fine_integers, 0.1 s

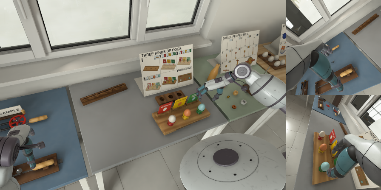R 601 -436 180, 0 0 -100, 45 89 0, 65, tips 21 15 153, 30 100 155, 6 100 154. L 579 507 261, 0 0 -100, -100 0 0, 119, tips 21 14 152, 30 -130 154, 6 -130 154. Base. Camera 110 311 1022, 57 -34 -75, -41 -91 10
60115,-43604,17971,7326,30536,46,6451,2127,1540,15315,3004,10018,15495,556,10043,15438,57944,50741,26127,-22212,22215,0,11900,2140,1352,15194,2993,-12959,15360,580,-13010,15448,0,0,0

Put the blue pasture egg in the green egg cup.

done
